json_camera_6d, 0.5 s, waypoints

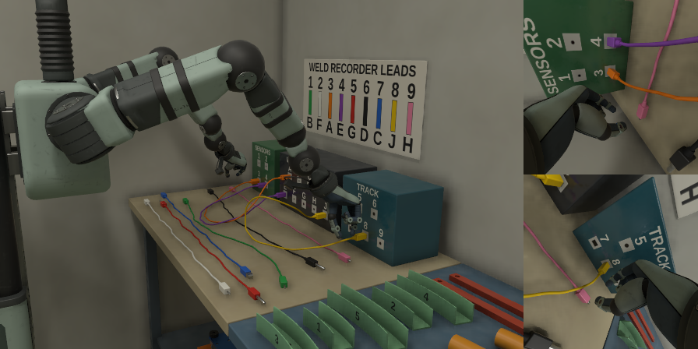R 193 133 1123, 11 99 4, 89 -12 43, 13, tips 13 21 104, 13 58 105, 5 37 62, -8 34 55. L -99 -1 1686, -26 60 76, -92 9 -39, 13, tips 13 -21 104, 12 -57 106, 6 -36 62, -9 -33 55. Base. Camera 466, 0 -97 -24
{"right": {"position": [0.193, 0.133, 1.123], "rotation": [-0.434, 0.015, 0.901, 0.894, -0.116, 0.433], "gripper": 0.013, "thumb": [0.013, 0.021, 0.104], "index": [0.013, 0.058, 0.105], "middle": [0.005, 0.037, 0.062], "ring": [-0.008, 0.034, 0.055]}, "left": {"position": [-0.099, -0.001, 1.686], "rotation": [0.304, 0.796, -0.523, -0.916, 0.093, -0.391], "gripper": 0.013, "thumb": [0.013, -0.021, 0.104], "index": [0.012, -0.057, 0.106], "middle": [0.006, -0.036, 0.062], "ring": [-0.009, -0.033, 0.055]}, "base": [0.000, 0.000, 0.000]}

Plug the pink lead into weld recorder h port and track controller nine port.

{"right": {"position": [0.193, 0.149, 1.122], "rotation": [-0.419, 0.012, 0.908, 0.902, -0.109, 0.418], "gripper": 0.013, "thumb": [0.013, 0.021, 0.104], "index": [0.012, 0.057, 0.105], "middle": [0.005, 0.036, 0.062], "ring": [-0.008, 0.034, 0.055]}, "left": {"position": [-0.102, 0.013, 1.689], "rotation": [0.333, 0.790, -0.515, -0.902, 0.109, -0.417], "gripper": 0.013, "thumb": [0.013, -0.021, 0.104], "index": [0.012, -0.057, 0.106], "middle": [0.006, -0.036, 0.062], "ring": [-0.009, -0.034, 0.054]}, "base": [0.000, 0.000, 0.000]}
